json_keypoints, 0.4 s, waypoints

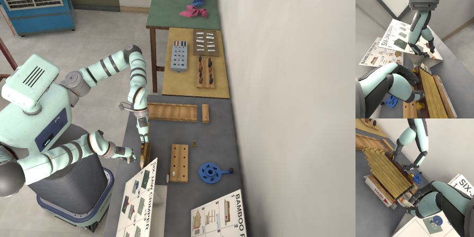R 496 22 149, 5 8 -100, 90 42 7, 6, tips 12 29 105, 19 47 106, 3 48 105. L 510 133 172, -4 4 -100, -64 76 6, 21, tips 13 -23 105, 18 -57 105, 4 -56 105. Base. Camera 837 -374 1063, -20 59 -78, 93 37 5
{"right": {"points": [490.1, 13.0, 268.2, 483.7, 16.6, 147.7, 507.6, 27.8, 149.6], "thumb": [11.8, 28.6, 105.1], "index": [18.5, 47.1, 105.5], "middle": [3.1, 48.0, 105.1]}, "left": {"points": [515.0, 128.3, 291.9, 497.0, 148.9, 173.3, 523.3, 117.8, 170.9], "thumb": [12.7, -22.8, 104.8], "index": [17.5, -56.6, 105.0], "middle": [3.7, -55.9, 105.3]}, "base": [0.0, 0.0, 0.000]}

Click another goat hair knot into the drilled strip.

{"right": {"points": [517.4, -0.6, 252.8, 533.8, 18.8, 135.1, 552.0, 25.4, 140.5], "thumb": [13.5, 43.8, 100.0], "index": [17.4, 37.7, 101.8], "middle": [3.4, 44.1, 103.2]}, "left": {"points": [517.1, 127.0, 284.2, 496.1, 151.2, 166.2, 526.2, 115.4, 162.9], "thumb": [12.7, -22.9, 104.8], "index": [19.1, -68.7, 106.9], "middle": [3.7, -55.8, 105.3]}, "base": [0.0, 0.1, 0.000]}
